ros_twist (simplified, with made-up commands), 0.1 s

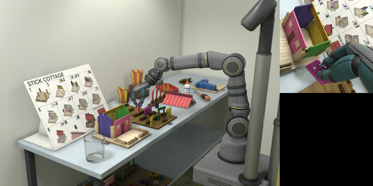R 484 139 110, 0 -1 -100, 86 51 0, 1, tips 13 34 105, 18 48 105, 4 47 105. Base. Camera -380 1413 653, 53 -79 -30, -83 -56 0

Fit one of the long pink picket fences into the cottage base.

twist: {linear: {x: -0.026, y: 0.135, z: 0.065}, angular: {x: 0.00, y: -0.01, z: 0.69}}
gripper: {position: 0.000}
thumb: {thumb_x: 0.000, thumb_y: 0.000, thumb_z: 0.000}
index: {index_x: 0.000, index_y: 0.000, index_z: 0.000}
middle: {middle_x: 0.000, middle_y: 0.000, middle_z: 0.000}
cmd_vel: {linear: {x: 0.000, y: 0.000}, angular: {z: 0.00}}
